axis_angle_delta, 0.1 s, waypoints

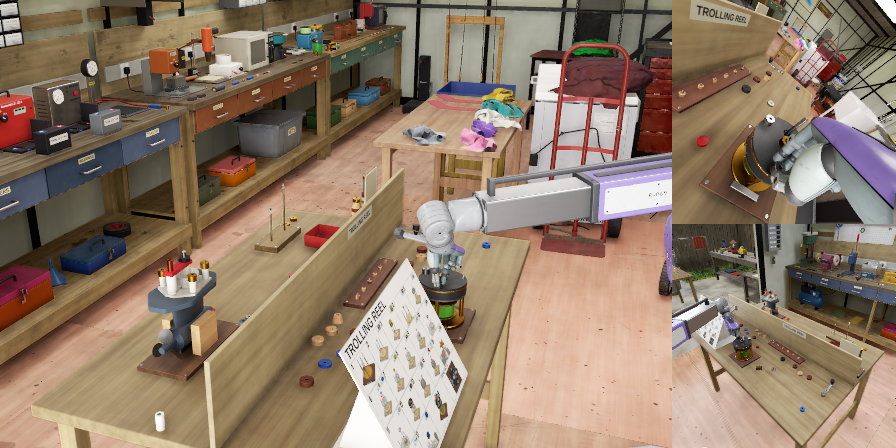R 659 257 144, 0 -1 -100, -6 -100 1, 9, tips 15 35 122, 24 60 122, 7 58 123, -8 28 66, -17 31 57. Base. Camera 333 1837 907, 33 -87 -36, -94 -35 0

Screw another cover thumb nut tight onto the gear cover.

position: 0.0 -0.1 0.1; rotation: -0.07 0.13 0.99 1.5; gripper: 0.8; thumb: 0.0 -0.1 0.0; index: 0.0 0.1 0.0; middle: 0.0 0.1 0.0; ring: 0.0 0.0 -0.1; little: 0.0 0.0 0.0
base: 0.0 0.0 0.0
